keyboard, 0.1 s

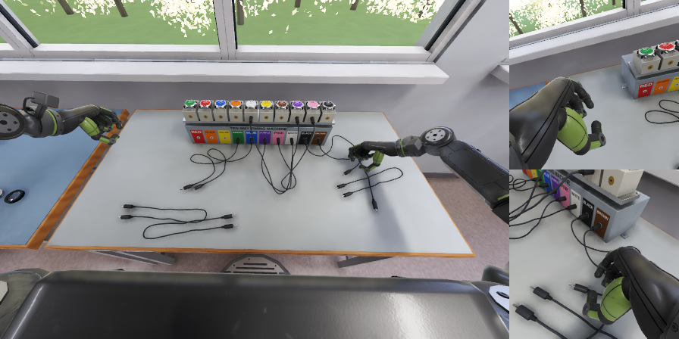R 378 518 373, -37 90 -22, -47 2 88, 13, tips 17 27 106, 17 67 108, 6 43 74, -10 40 66, -22 39 60. L -408 367 382, 40 90 14, 16 8 -98, 12, tips 17 -27 106, 17 -66 108, 6 -43 74, -10 -40 66, -22 -39 59. Base. Head 1 56. Camera 558, 0 83 56, 100 0 0

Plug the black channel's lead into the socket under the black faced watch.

R> d1 f3
